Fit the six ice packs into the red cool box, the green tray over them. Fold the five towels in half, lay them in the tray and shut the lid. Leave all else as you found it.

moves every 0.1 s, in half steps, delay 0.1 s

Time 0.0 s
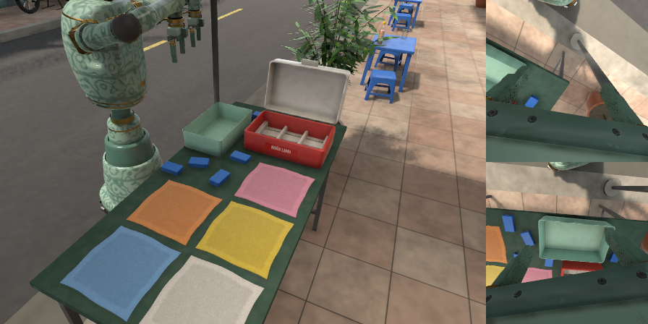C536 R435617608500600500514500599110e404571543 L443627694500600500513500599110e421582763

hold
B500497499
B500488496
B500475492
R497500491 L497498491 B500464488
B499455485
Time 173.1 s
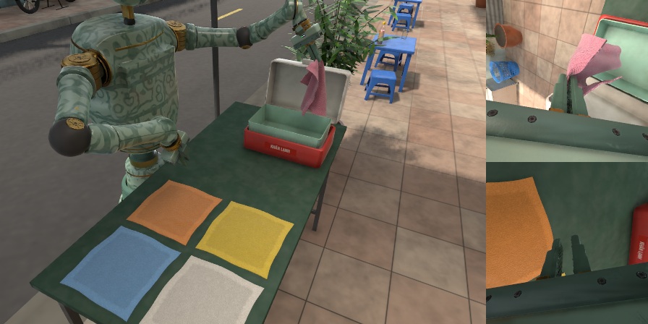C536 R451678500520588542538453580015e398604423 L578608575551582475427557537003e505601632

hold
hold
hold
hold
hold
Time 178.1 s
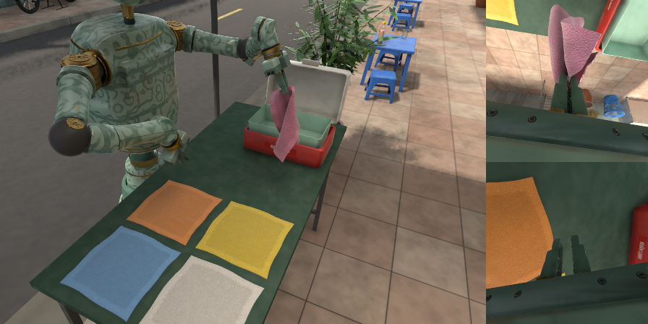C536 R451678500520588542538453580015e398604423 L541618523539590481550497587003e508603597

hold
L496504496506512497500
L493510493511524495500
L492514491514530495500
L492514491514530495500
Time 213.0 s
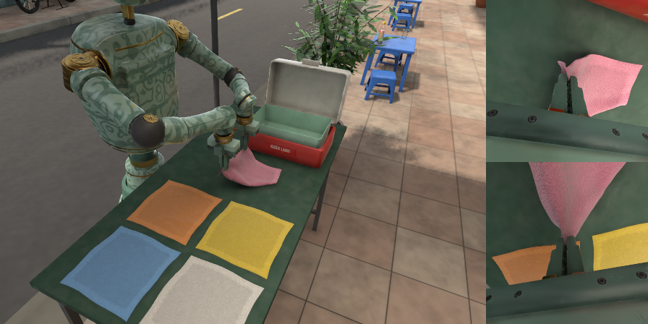C536 R487685500500600500590500456004e437615450 L506690544500600500591500459003e493641616

R519440491 L521434491e523468486
R520442489 L521434491500502500500
R522444488500498500500 L523436489
R527446488 L527438488500502500500
R531450487 L530442485
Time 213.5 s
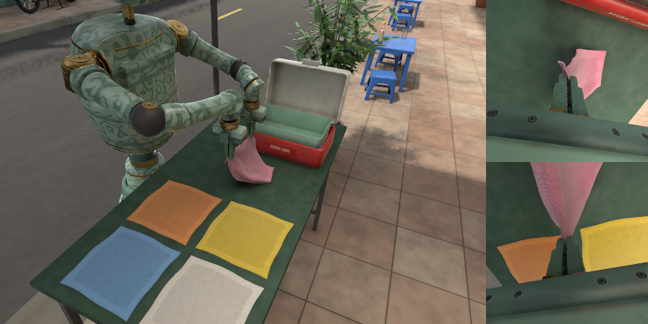C536 R492670497500600500590500457004e439606449 L512673541500600500591500458003e500631612

R536454485 L537446484
R540458481 L543450481
R543464479 L546458479
R544470480 L547464477
R542474480 L546470479e502484462
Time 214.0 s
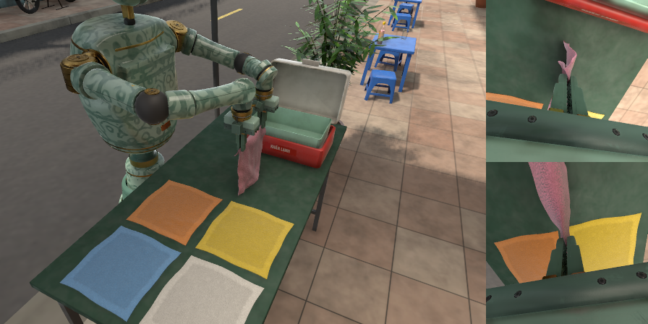C536 R503659492500600500590500457004e442598453 L523660536499600500591501458003e505621605

R539478483 L542474480
R533482485 L536480483
R527484488 L530482485
R520486489 L523486489
R514490492 L517488492
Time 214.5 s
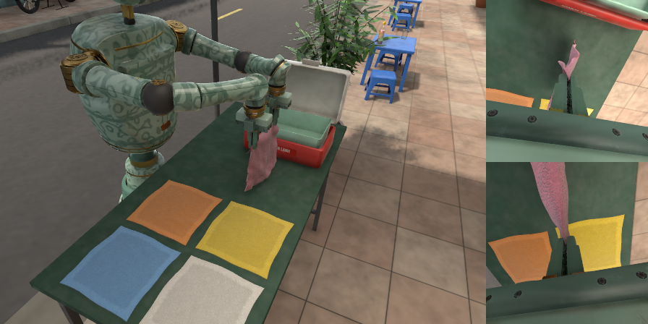C536 R512654488500600500590500457004e446594458 L533654531499600500591501458003e505616597

R507494496
hold
hold
L500498500500502500500
hold
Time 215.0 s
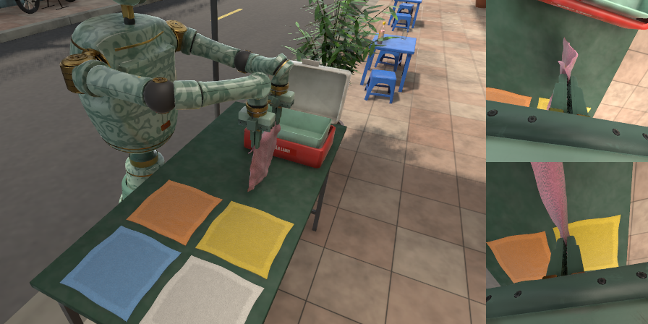C536 R514653487500600500590500457004e447593460 L535653531500600500591500457003e505615595

hold
L497500500
hold
hold
hold
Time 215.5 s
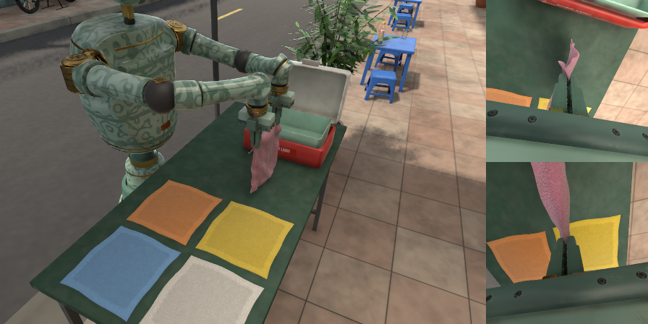C536 R514653487500600500590500457004e447593460 L535653530500600500590500457003e505615594

hold
R490508501 L493508507
R480518502 L483516514
R470526506e486524477 L474524519
R464530509 L470528520
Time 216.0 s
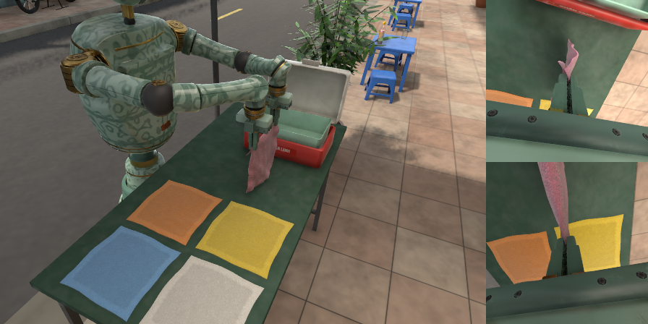C536 R511656487500600500590500457004e446594458 L533655532500600500590500457003e505617596

R460530510 L464532520
R459530514 L463530522
R457530516 L461530523
R459532517 L463532522
R461534515 L464534520
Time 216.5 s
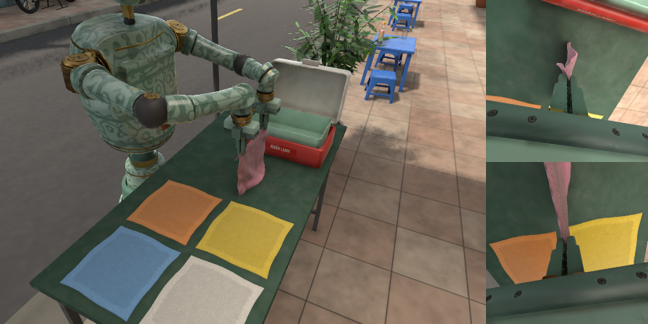C536 R501664491501600500590499457004e441600452 L523664537500600499590500457003e504623605

R461538515 L464536520e487530524
R461538515 L464538520e484532524
R461538515 L467538520e485528522
R461536515 L467538520e485526522
R463538513 L466538519e484526521
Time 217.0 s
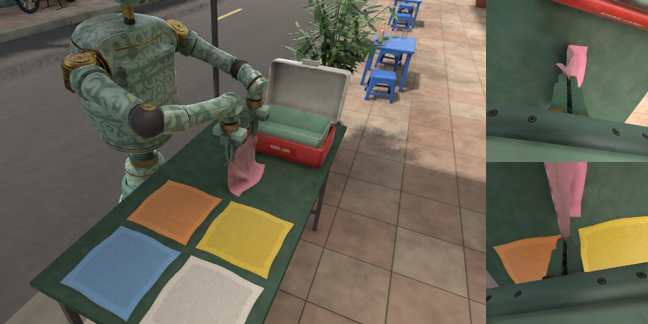C536 R491674496501600500590500457004e438606449 L513674542500600499590500457003e500630612

R463538513 L466536519
R461538515 L467536520
R461538515 L467538520
R464538515 L466538519
R463538513 L467538520
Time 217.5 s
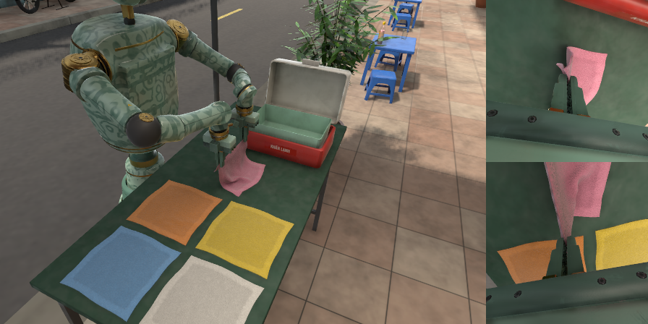C536 R482684500501600500590499457004e435613448 L504684546499600499590500457003e496637617

R461538515 L467538520
R461538515 L465538522
R461538515 L466538519
R461540515 L467538520
R463538513 L467538520e473524518
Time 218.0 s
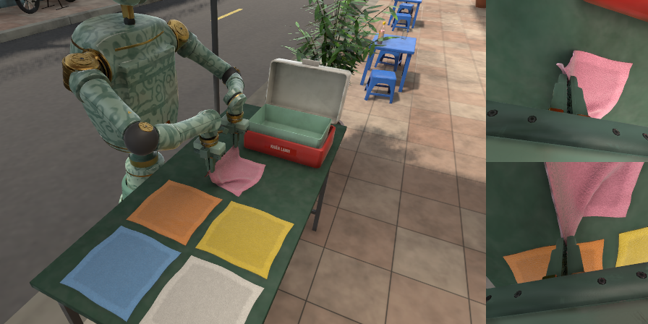C536 R472694505501600500590499457004e432620448 L494694551499600499590500457003e490643623

R461538515 L465538522
R461538515 L464536520
R460532516499500501500 L464532520
R459528514 L464526520
R460522516e487524504 L463522522501500499500
